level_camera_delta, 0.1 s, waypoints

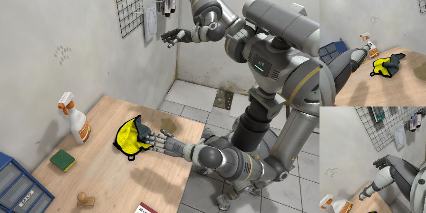R 23 381 771, -89 38 -25, -25 6 97, 81, tips 13 -10 103, 18 89 104, 3 90 105, -11 90 102, -24 88 86. L 17 660 444, -36 79 49, 86 49 -16, 23, tips 45 -88 63, 22 -118 84, 4 -129 86, -15 -122 82, -33 -102 74. Camera 1653, -1 71 71, 100 1 0

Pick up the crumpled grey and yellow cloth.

R499500500 L456529525480514502501t500500500i500499498m499500500r500500500l500498498
